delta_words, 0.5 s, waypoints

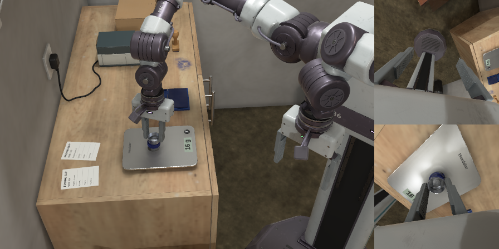R -111 916 903, -3 100 -9, -95 0 32, 37. L 231 705 599, 0 100 0, -75 0 66, 104. Camera 971, -1 69 72, 100 1 0

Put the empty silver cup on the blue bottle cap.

R down 1 tipaway 0 open 18 L right 0 tipaway 0
